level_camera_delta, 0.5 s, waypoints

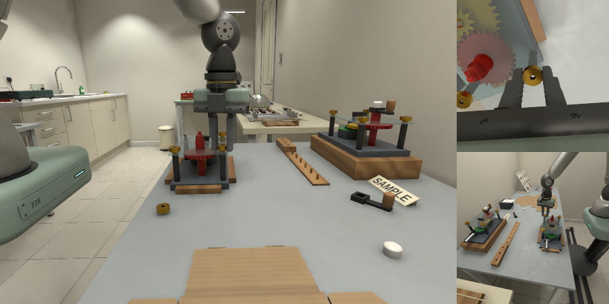R -15 130 508, -1 100 0, 96 1 -27, 23. Base. Camera 1029, 0 28 96, 100 1 0

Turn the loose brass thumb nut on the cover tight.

R502500501499635500492 B500500500
